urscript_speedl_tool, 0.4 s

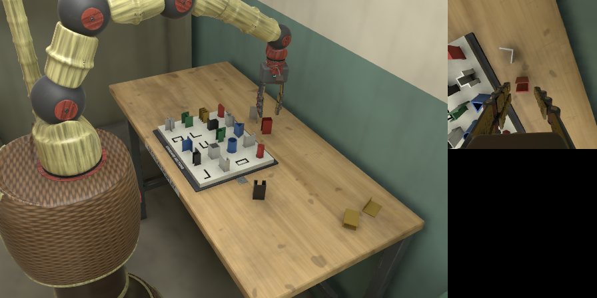R 199 774 1250, 0 100 0, 99 0 13, 50. Base. Camera 876, 3 61 79, 100 -4 0

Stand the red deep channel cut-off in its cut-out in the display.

speedl(in_tool([0.003, -0.002, 0.029, -0.01, -0.01, 0.01]), a=5)
rq_move(158)
set_base([0.000, 0.000, 0.000])
